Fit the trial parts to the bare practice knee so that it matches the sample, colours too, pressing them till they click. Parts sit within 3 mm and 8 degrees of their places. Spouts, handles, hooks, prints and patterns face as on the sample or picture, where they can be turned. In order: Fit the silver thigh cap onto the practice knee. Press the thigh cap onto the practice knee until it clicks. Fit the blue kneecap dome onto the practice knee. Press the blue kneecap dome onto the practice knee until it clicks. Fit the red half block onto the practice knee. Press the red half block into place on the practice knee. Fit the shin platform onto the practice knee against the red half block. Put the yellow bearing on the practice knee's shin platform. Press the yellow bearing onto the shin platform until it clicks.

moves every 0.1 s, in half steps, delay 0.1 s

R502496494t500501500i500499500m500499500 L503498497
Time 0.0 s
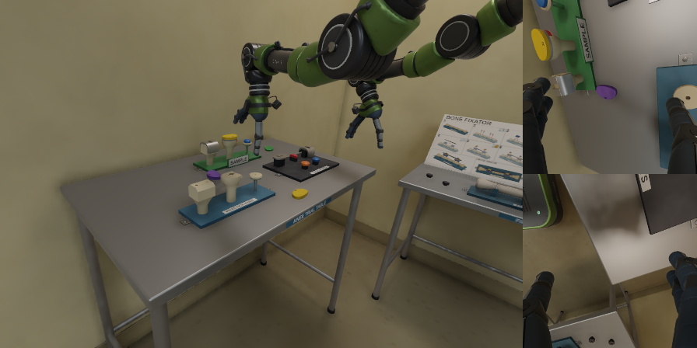C522 R604566502500600500450500587126t500425646i512574647m488574647e633480445 L492558462476588541544548424126t500575645i512426647m488426647e541495377

R504498498502504501500t500509500i500491500m500491500 L498498493
R506502502504508501500t500512500i500488500m500488500 L489500485500498500500
R514510512510520504500t500511500i500489500m500489500 L472500471502492501500
R521518521517532504500t500510499i500490499m500490499 L457502452502488501500
R536524523519550506500t500511500i500489500m500489500 L440504432503484503500
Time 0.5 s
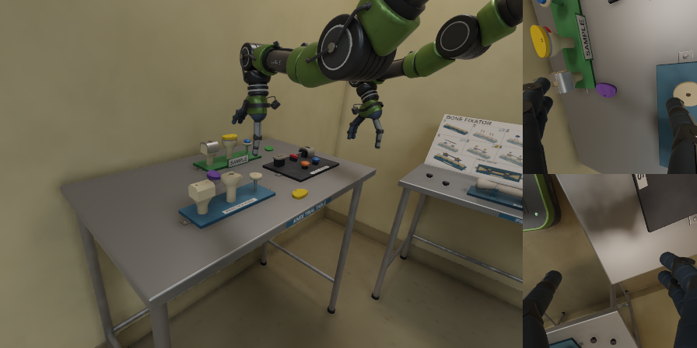C522 R605567504499600503456497590107t500437646i512561647m488561647e635482444 L489558459475588541545548425126t500575645i512426647m488426647e540496375

R552524516516564503500t500511500i500489500m500489500 L426504412503480503500
R563524507511574502500t500512500i500489500m500489500 L419504398505478504500
R570524502507578501500t500504500i500497500m500497500 L418502390505476504500
R568522498506580502500t500513500i500490500m500490500 L424502386505474504500
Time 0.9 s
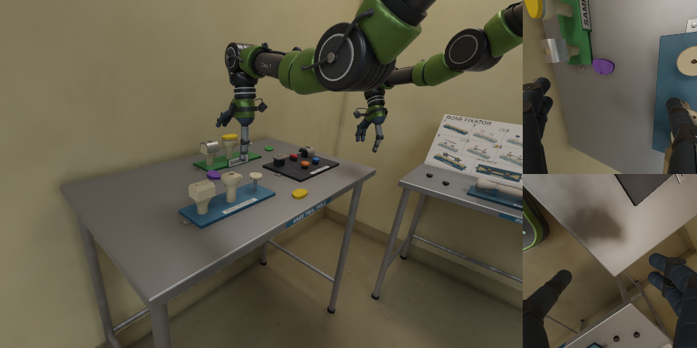C522 R613572507501599512490488599082t500450646i512549647m488549647e644491440 L477559446469587540553550431126t500575645i512426647m488426647e538501365

R568520495505582504500t500502500i500499500m500499500 L428502382503474503500
R564516490502582504500t500511499i500491499m500491499 L433502379503474503500
R561514484500582506500t500497500i500501500m500501500 L439500375502474504500
R559510477496580507500t500497500 L447498372503474505500
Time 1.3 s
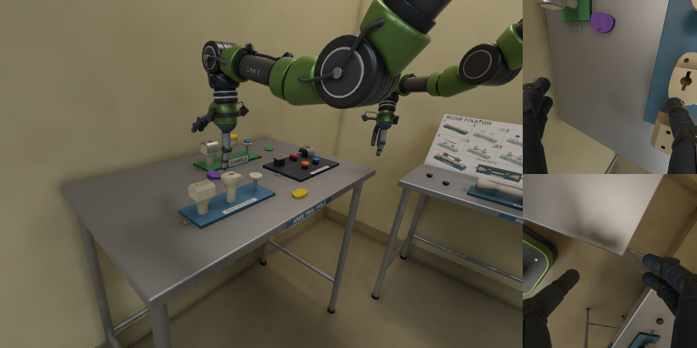C522 R624575507505599513536487592068t500458646i512543647m488543647e652499434 L465559426463585537561552441126t500575645i512426647m488426647e537506355

R556506472492580509500 L453496371503474505500
R549502468489574509500 L459496377503476505500
R542500467489568509500 L468496387502478504500
R531498471491554508500 L478496409500482503500
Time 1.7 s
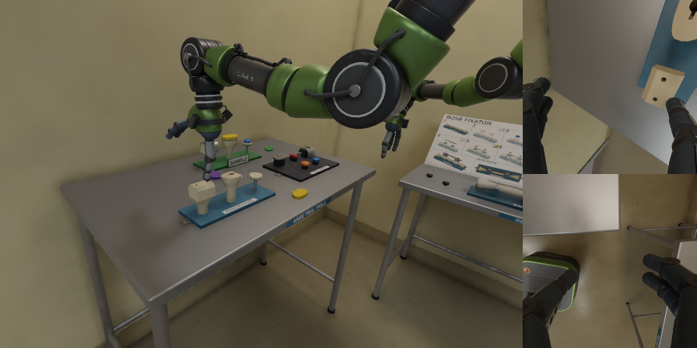C522 R631576503505600507569491572075t500454646i512545647m488545647e658504428 L457559408456584533567555450126t500575645i512426647m488426647e539510347

R522498477492538506500 L487496436500486503500
R513498485495522503500 L492496461
R507498492
R503498497499504502500 L499498492500498500500
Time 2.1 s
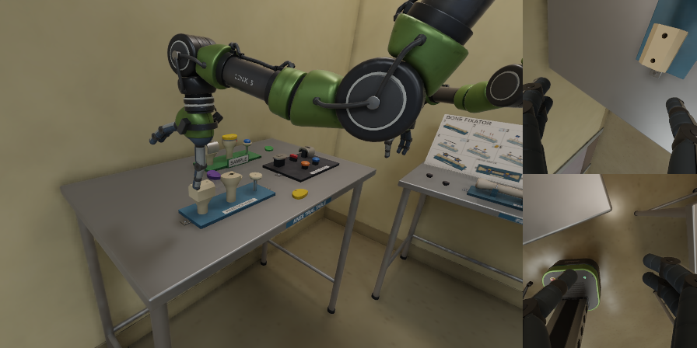C522 R636576499502600501585497552075t500453646i512545647m488545647e662507423 L454559396452583529570556456126t500575645i512426647m488426647e541512342

hold
hold
hold
hold
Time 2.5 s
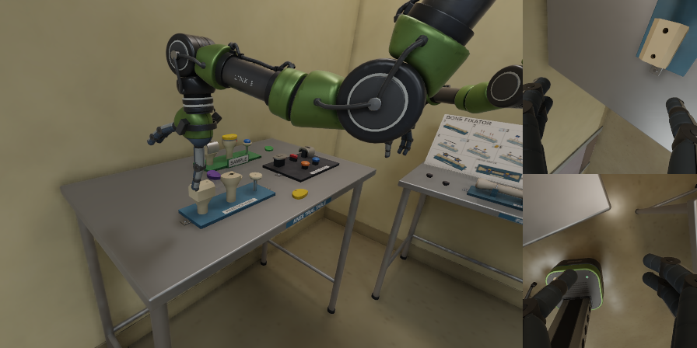C522 R636576499502600501586498550075t500453646i512545647m488545647e662508422 L454558395452583529571556457126t500575645i512426647m488426647e541512341

hold
R503498497 L503498497
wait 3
L501498498 B501500501
B506500504
B514500511
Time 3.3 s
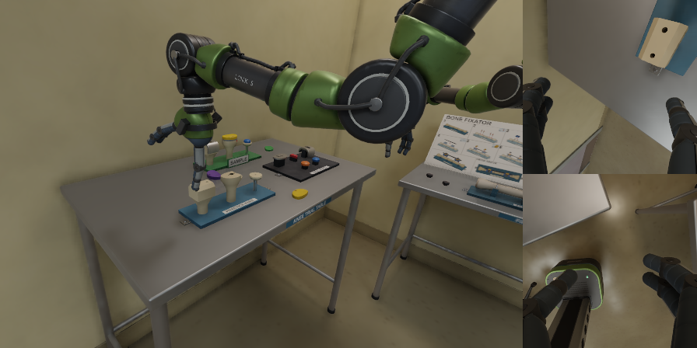C522 R635576499501600501586498551075t500453646i512545647m488545647e661508423 L453558394452583529571556457126t500575645i512426647m488426647e541512341

B524500518
B534501525
B541502530
R496502502 B546502534
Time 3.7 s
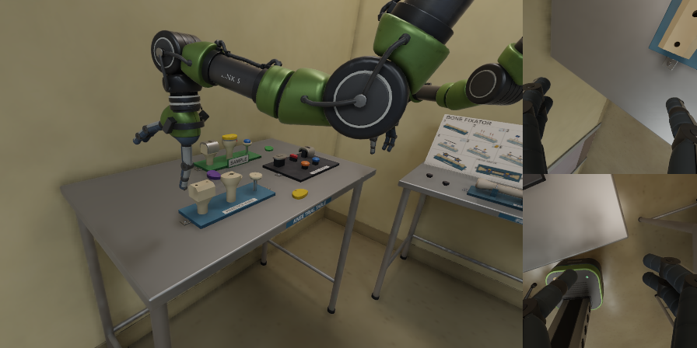C522 R617576510501600501582498557075t500453646i512545647m488545647e648507436 L443558393450583525573556462126t500575645i512426647m488426647e533512347

B550502536
B551502538
B550502538
B547501536
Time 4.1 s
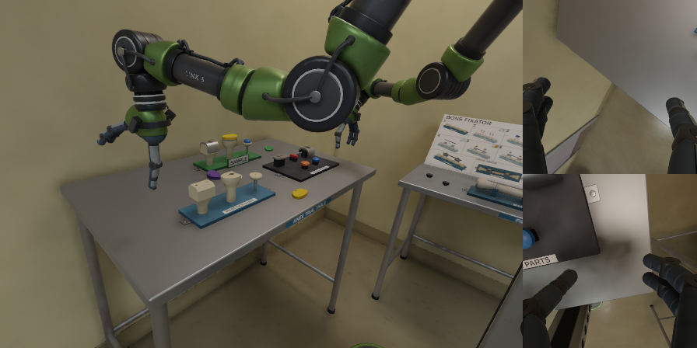C522 R585576526502600501576498565075t500453646i512545647m488545647e625508455 L425558391448583520577556470126t500575645i512426647m488426647e521512353

B543501532
B536501527
B528501521
B519501514
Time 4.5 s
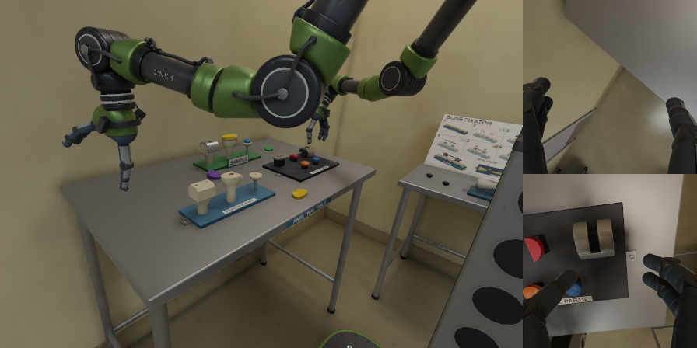C522 R560576535502600501570498571075t500453646i512545647m488545647e606508467 L412559387446583515580556477126t500575645i512426647m488426647e511512358

B510500507
hold
hold
hold
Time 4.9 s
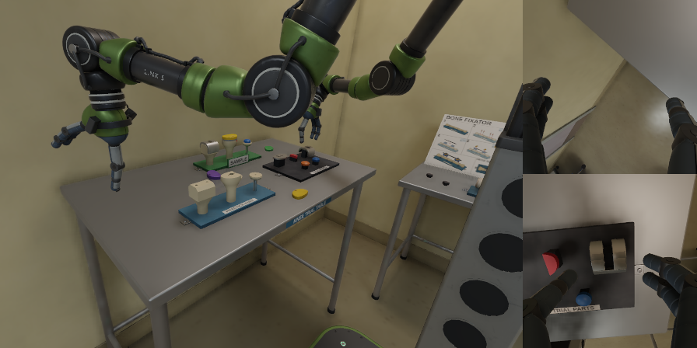C522 R557576536501600501569498572075t500453646i512545647m488545647e603508469 L410558386446583515580556478126t500575645i512426647m488426647e509512358

hold
hold
hold
hold
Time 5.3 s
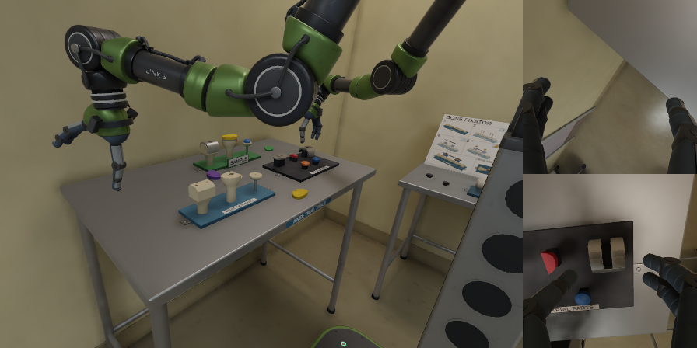C522 R557576536501600501569498572075t500453646i512545647m488545647e603508470 L410558386446583515580556478126t500575645i512426647m488426647e509512358

hold
hold
R503506497t500505500i500495500m500495500
R501518496
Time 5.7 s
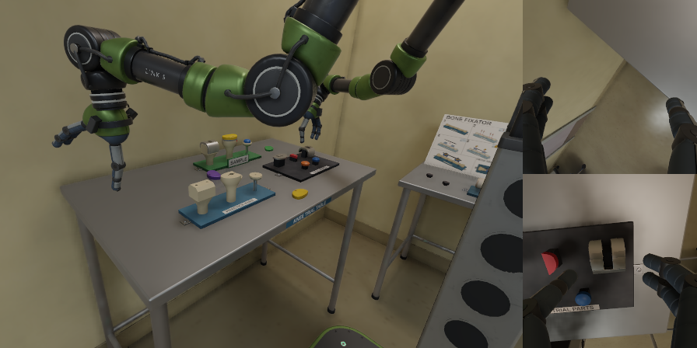C522 R557576536501600501569498572074t500454646i512545647m488545647e603508469 L410558386446583515580556478126t500575645i512426647m488426647e509512358

R501536496
R501548496t500505500i500495500m500495500
R501548496t500505500i500495500m500495500
R503538497t500505500i500495500m500495500
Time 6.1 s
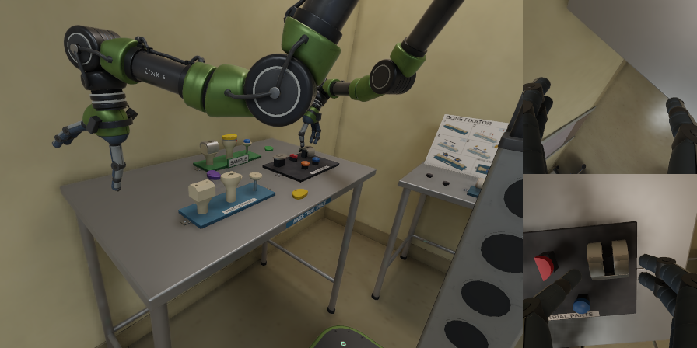C522 R557583535502600501569498572062t500460646i512539647m488539647e603507470 L410558386446583515580556478126t500575645i512426647m488426647e509512358

Rt500505500i500495500m500495500
R501508498t500505500i500495500m500495500
R501502498t500505500i500495500m500495500
Rt500505500i500495500m500495500
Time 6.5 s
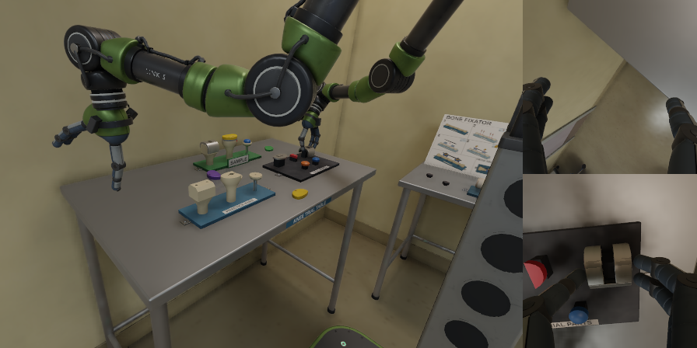C522 R557586535501600501569498572052t500465646i512534647m488534647e602507471 L410558386446583515580556478126t500575645i512426647m488426647e509512358

Rt500506500i500494500m500494500
Rt500504499i500496499m500497499
Rt500513497i500491498m500491498
Rt500521493i500485496m500485496
Rt500523493i500483496m500483496
Ri500482495m500482495
Ri500481495m500481495
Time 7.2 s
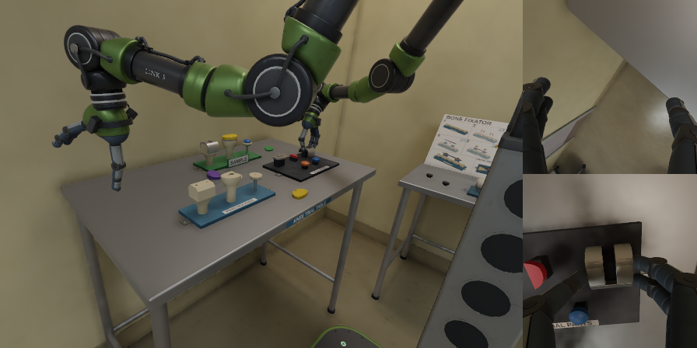C522 R557586535501600501569498572045t500469645i512531647m488531647e602507471 L410558386446583515580556478126t500575645i512426647m488426647e509512358

hold
R501492498
R501480498
R501460498
R501436498
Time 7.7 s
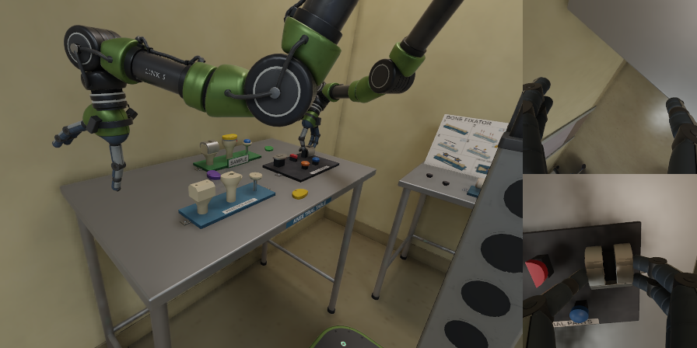C522 R557584535501600501569498572045t500469645i512531647m488531647e603507470 L410558386446583515580556478126t500575645i512426647m488426647e509512358

R492428485 L501498498
R476436461
R456452432
R438464407
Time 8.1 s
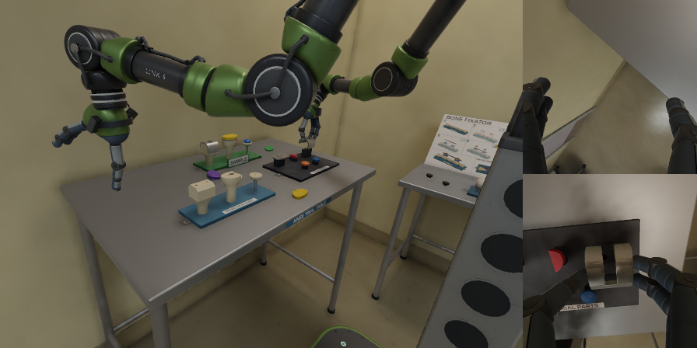C522 R553574531501600501569498572045t500469645i512531647m488531647e603510465 L410558386446583515580556478126t500575645i512426647m488426647e509512358

R427470392
R422474382
R421478381
R421480381
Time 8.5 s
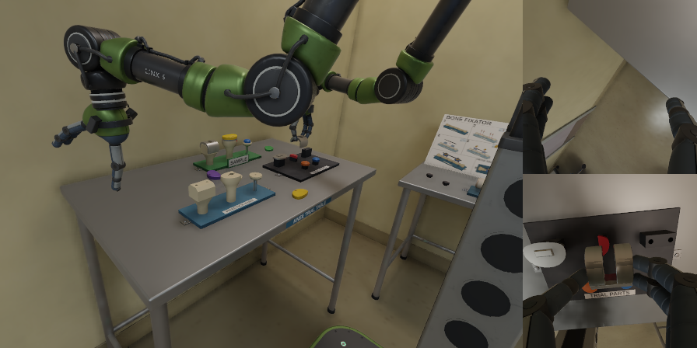C522 R540569513502600502569498572045t500469645i512531647m488531647e603514454 L410558386446583515580556478126t500575645i512426647m488426647e509512358

R421482381
R422482382
R424484381
R422484382
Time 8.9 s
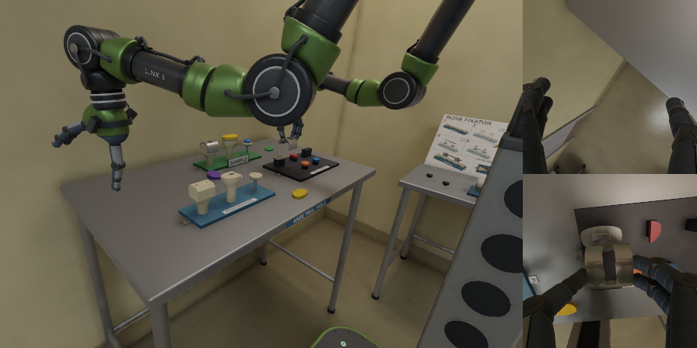C522 R529567496502600502569498572045t500469645i512531647m488531647e602515448 L410558386446583515580556478126t500575645i512426647m488426647e509512358

R421484381
R421486381
R421486381
R422486382
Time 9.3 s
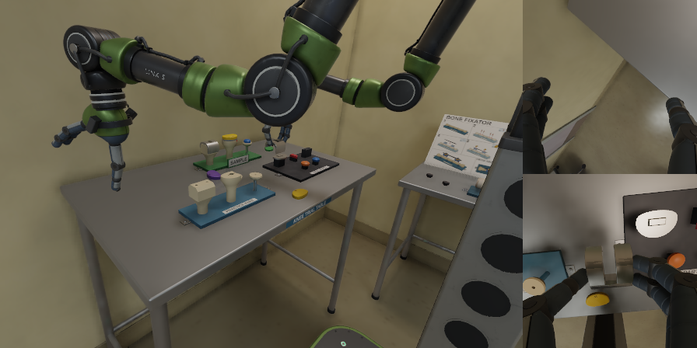C522 R513565474502600502569497572045t500469645i512531647m488531647e599516441 L410558386446583515580556478126t500575645i512426647m488426647e509512358

R424488381
R424488381
R421488381
R421488381
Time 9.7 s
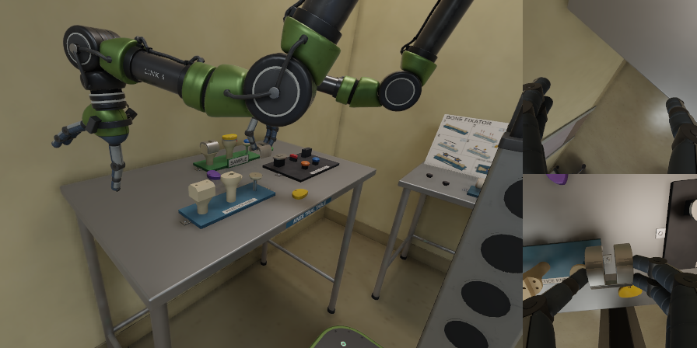C522 R500563454502600502569497572045t500469645i512531647m488531647e593515438 L410558386446583515580556478126t500575645i512426647m488426647e509512358

R422490382
R422490382
R422490382
R422492379
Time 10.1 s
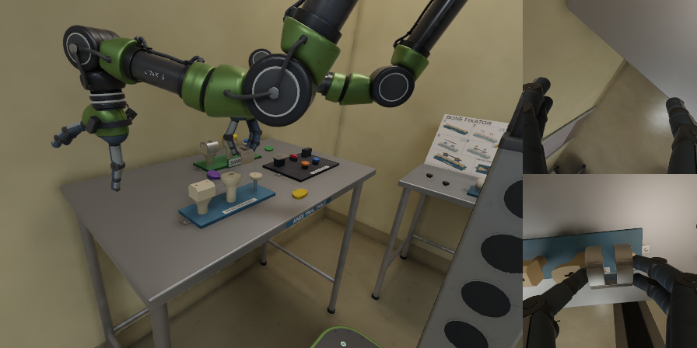C522 R486562435502600502569497572045t500469645i512531647m488531647e583511434 L410558386446583515580556478126t500575645i512426647m488426647e509512359

R422492382
R422494382
R427496389
R435502398
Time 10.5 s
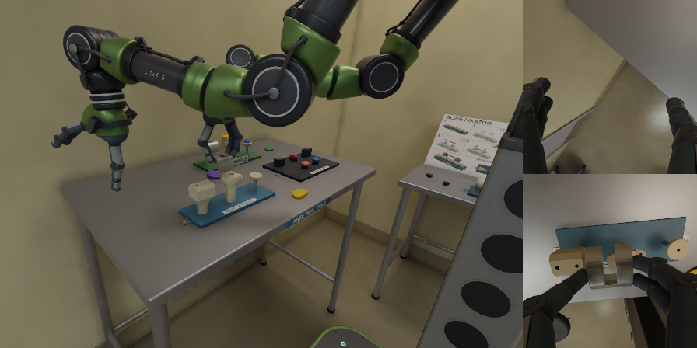C522 R474562418502600502569497572045t500469645i512531647m488531647e574507429 L410558386446583515580556478126t500575645i512426647m488426647e509512359

R451504423
R471504451
R487502475
hold
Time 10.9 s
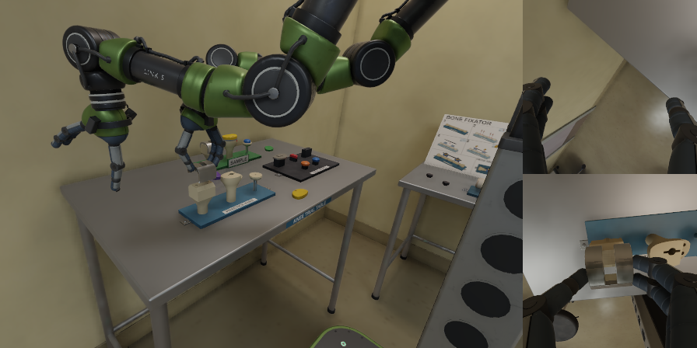C522 R466563406502600502569498572045t500469645i512531647m488531647e564500424 L410559386446583515580556478126t500575645i512426647m488426647e509512359

hold
hold
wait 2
R504500501
R509504502500502500500
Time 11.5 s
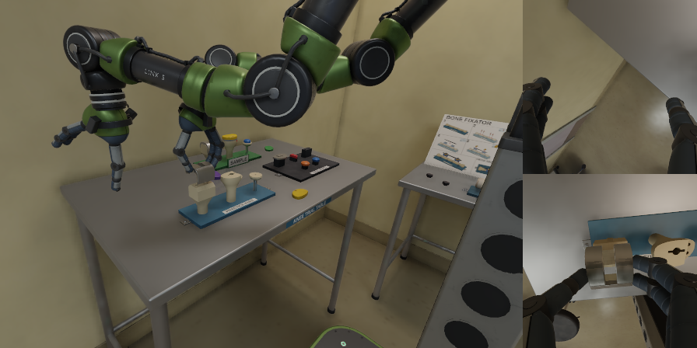C522 R465563405501600501569498572045t500469645i512531647m488531647e563499423 L410558386446583515580556478126t500575645i512426647m488426647e509512359

R509508502
R507510501
R504510501
R504510501
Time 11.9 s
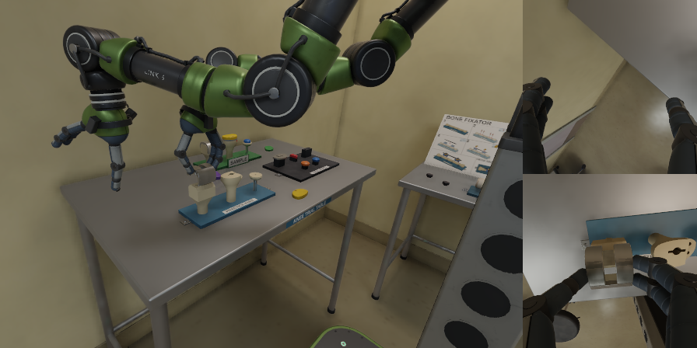C522 R466565405502600501570498572045t500469645i512531647m488531647e564500424 L410558386446583515580556478126t500575645i512426647m488426647e509512359

R503510500
R503510500
R503510500
R503512500
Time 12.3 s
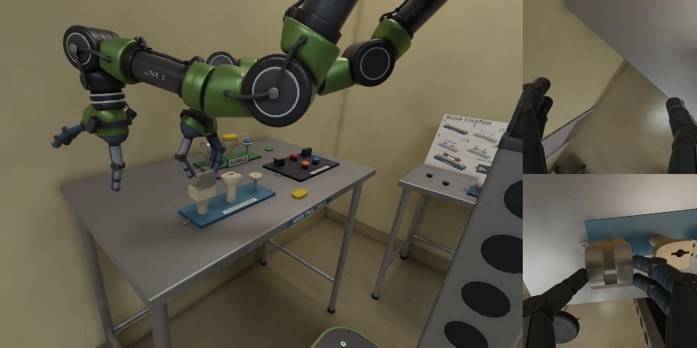C522 R466567406502600501570498572045t500469645i512531647m488531647e563500424 L410558386446583515580556478126t500575645i512426647m488426647e509512359

R504512501
R503510500
R503510500
R503510500
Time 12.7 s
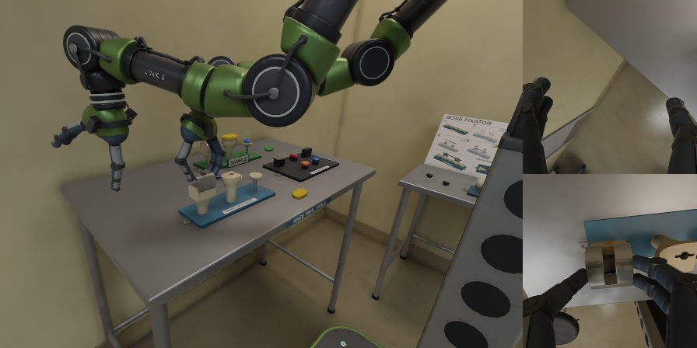C522 R466569406502600501570498572045t500469645i512531647m488531647e563499424 L410558386446583515580556478126t500575645i512426647m488426647e509512359

R503512500
R503510500
R504512501
R504510501
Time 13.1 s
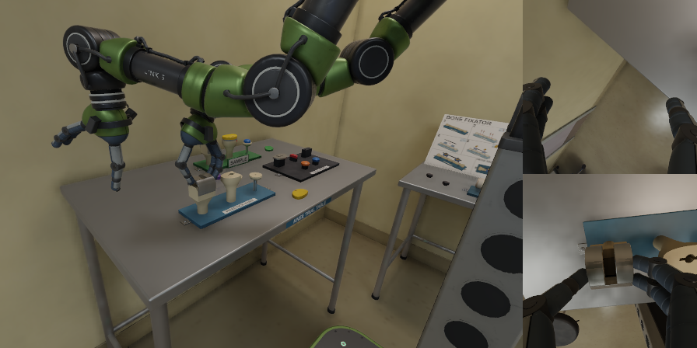C522 R466571406502600501570498572045t500469645i512531647m488531647e563499424 L410558386446583515580556478126t500575645i512426647m488426647e509512359

R503510500
R503510500
R503510500
R503510500
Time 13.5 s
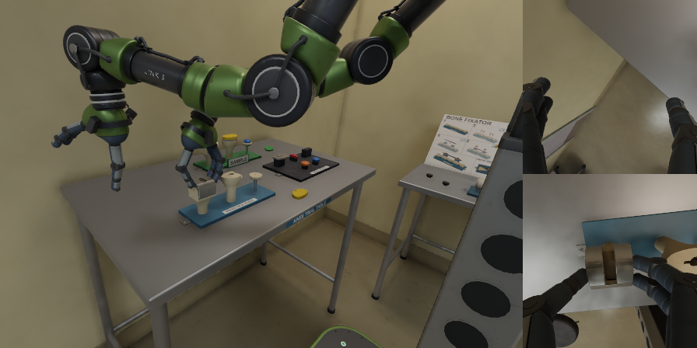C522 R466574406502600501570498572045t500469645i512531647m488531647e562498423 L410558386446583515580556478126t500575645i512426647m488426647e509512359

R504512501
R503496500
hold
hold
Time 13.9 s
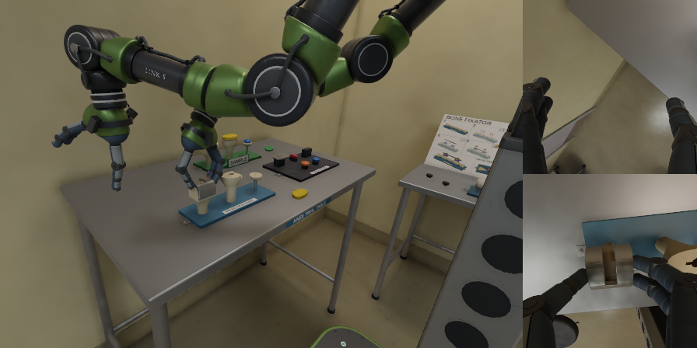C522 R466574406502600501570498572045t500469645i512531646m488531646e562498423 L410558386446583515580556478126t500575645i512426647m488426647e509512359

hold
hold
hold
R503498500t500513497i500489498m500489498
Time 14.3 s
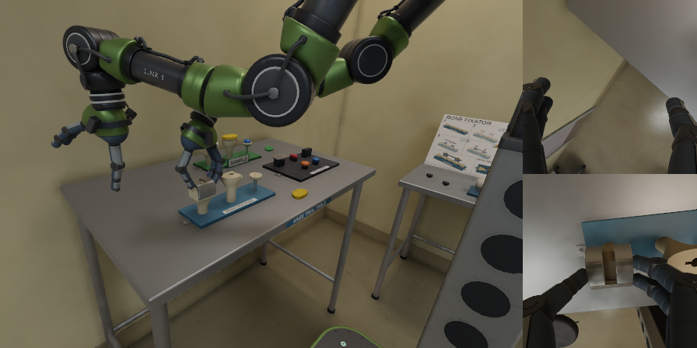C522 R466574406502600501570498572045t500469645i512531646m488531646e562498423 L410558386446583515580556478126t500575645i512426647m488426647e509512359

Rt500502500i500498500m500498500
Rt500499500i500501500m500501500
Rt500498500i500502500m500502500
Rt500497500i500503500m500503500
Rt500497500i500503500m500503500
hold
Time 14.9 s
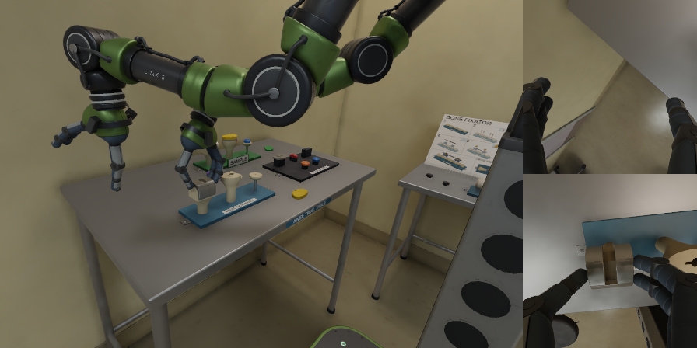C522 R466574406502600501570498572052t500466645i512535647m488535647e562498423 L410558386446583515580556478126t500575645i512426647m488426647e509512359

Rt500498500i500501500m500501500
R506496500
R506486500t500499500
R504476501t500499500
R503470500
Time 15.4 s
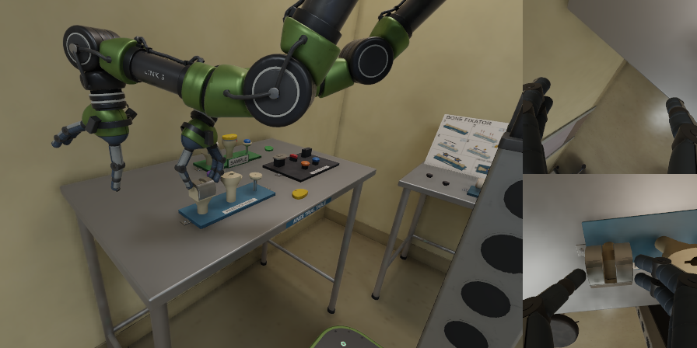C522 R466573405502600501570498572055t500464645i512536647m488536647e562499423 L410558386446583515580556478126t500575645i512426647m488426647e509512359

R504472501
hold
hold
R503496500
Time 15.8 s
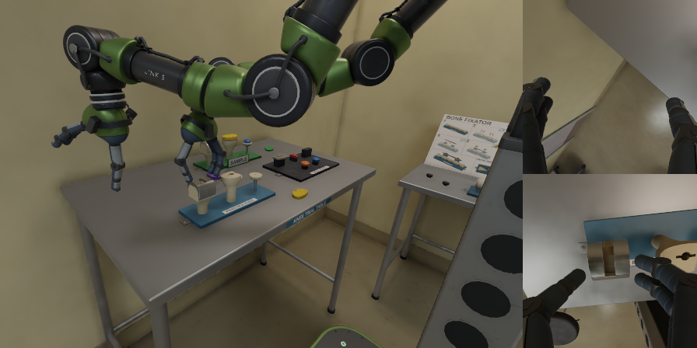C522 R466569406502600501570498572056t500463645i512536647m488536647e563499424 L410558386446583515580556478126t500575645i512426647m488426647e509512359

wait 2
R503500500t500506500i500493500m500493500
Rt500512500i500488500m500488500
R503502503t500512500i500488500m500488500
R503502503500500503500t500511500i500489500m500489500
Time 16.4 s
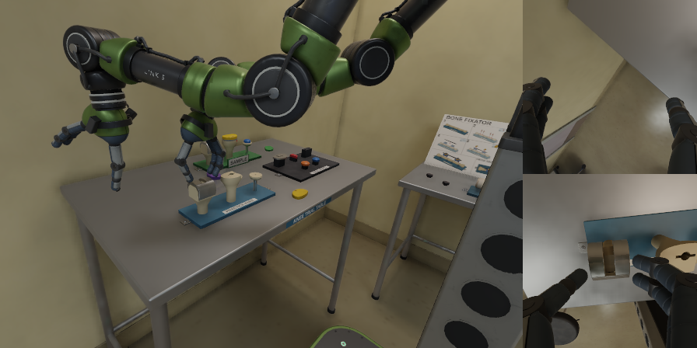C522 R466569406502600501570498572047t500468645i512531647m488531647e563499424 L410558386446583515580556478126t500575645i512426647m488426647e509512359

R502502504t500503499i500497499m500497499
R503504503t500502500i500497500m500497500
R504510501t500502500i500498500m500498500
R507518501t500505499i500495499m500495499
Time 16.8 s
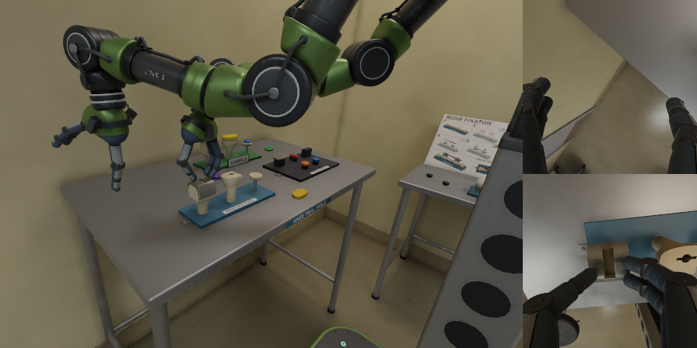C522 R466570406501600501570499572029t500477645i512522646m488522646e563500424 L410558386446583515580556478126t500575645i512426647m488426647e509512359

R510526501t500500501i500499500m500499500
R513534503t500503499i500497499m500497499
R517540504t500505499i500496499m500495499
R519546506t500507498i500495499m500494499
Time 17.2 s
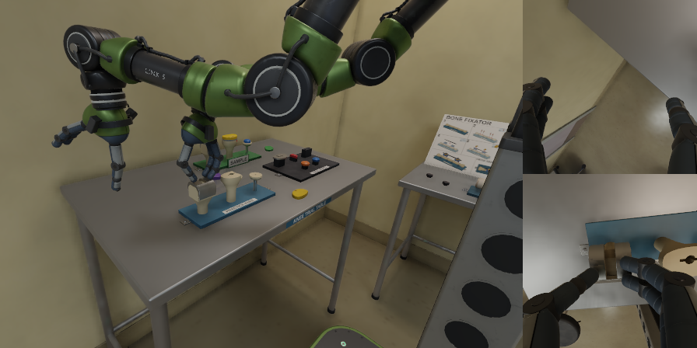C522 R466571406499600501570500572025t500478644i512519646m488520646e563499424 L410558386446583515580556478126t500575645i512426647m488426647e509512359

R517546504
hold
R516532506
R512518505
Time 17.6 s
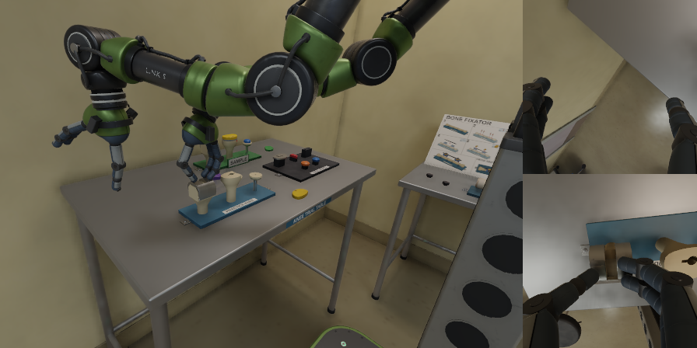C522 R466571406498600500570501572022t500479643i512517645m488520645e563499424 L410558386446583515580556478126t500575645i512426647m488426647e509512359

R507504504
R505490504
R505488504
R506488502t500504500i500499500m500498500
